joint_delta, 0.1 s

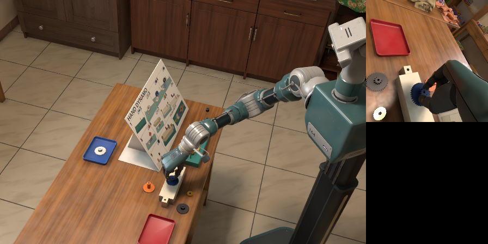R joints 7 37 -16 104 27 -64 18, 519 -243 92, -1 -1 -100, 100 9 -1, 3, tips 15 34 124, 16 59 126, 7 44 65, -10 42 58, -22 41 53. Torso joints 805. Base. Camera 969 752 1481, -31 -64 -70, -92 38 6

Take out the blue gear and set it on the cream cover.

R536456467443465519496497t501508498i501492498m500500499r500500499l500500499 B500500500
